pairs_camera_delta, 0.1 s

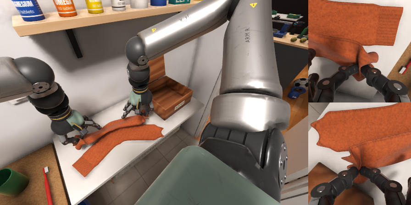R -53 49 594, 0 67 74, -100 0 0, 0, tips 0 -11 146, 23 89 140, 0 7 147, -23 89 140. L -297 140 501, -6 69 72, -56 57 -60, 0, tips 0 10 146, 23 -78 145, 0 -7 147, -23 -78 145. Base. Camera 1367, 0 -72 -69

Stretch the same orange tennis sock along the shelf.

R: position x=+17 y=+20 z=-12 rotation rx=-1.6 ry=+0.3 rz=-0.4 grip=+1 thumb thumb_x=+0 thumb_y=+12 thumb_z=-5 index index_x=+0 index_y=-2 index_z=+1 middle middle_x=+0 middle_y=-17 middle_z=-8 ring ring_x=+0 ring_y=-2 ring_z=+1 | L: position x=+17 y=+21 z=-13 rotation rx=-1.1 ry=+0.7 rz=-1.4 grip=+1 thumb thumb_x=+0 thumb_y=-25 thumb_z=-14 index index_x=+0 index_y=+0 index_z=+0 middle middle_x=+0 middle_y=+35 middle_z=-23 ring ring_x=+0 ring_y=+0 ring_z=+0 | base forward=+0 left=+0 turn_left=+0.0
